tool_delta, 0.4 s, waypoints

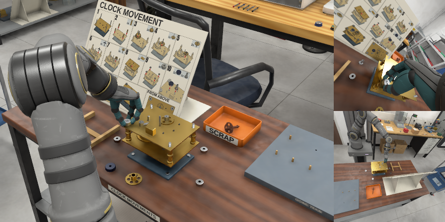R -104 584 802, 0 100 -1, 87 1 50, 9, tips 7 28 104, 20 48 105, 6 51 106. Base. Camera 702, 0 57 82, 100 1 0

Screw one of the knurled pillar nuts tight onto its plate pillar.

R499500500500500523491t512524490i498490496m499486493 B500500500
